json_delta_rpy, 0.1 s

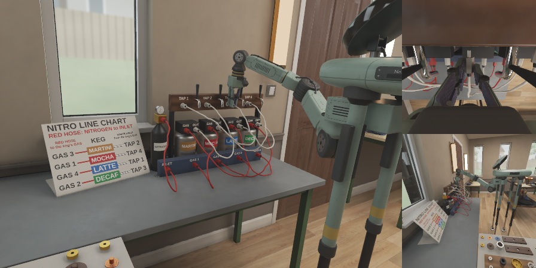R 826 31 1081, 15 0 -99, 0 -100 0, 19. Base. Camera -316 893 1271, 83 -49 -25, -49 -87 5

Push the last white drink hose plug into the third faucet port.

{"arm": {"position": {"x": 2.9, "y": -0.2, "z": 0.3}, "rotation": {"roll": 0.0, "pitch": 0.2, "yaw": 0.0}, "grip": 0.00}}
